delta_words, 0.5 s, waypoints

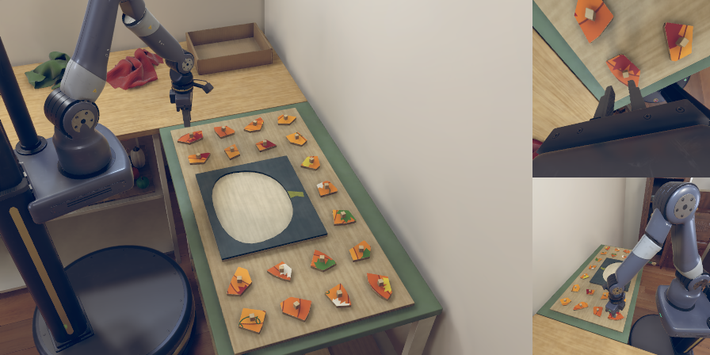R -266 1033 1417, 0 100 -1, 6 -1 -100, 27. Base. Camera 1915, 0 67 74, 100 0 0

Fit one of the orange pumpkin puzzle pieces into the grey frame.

R right 10 down 44 near 12 tipaway 0 B500500500
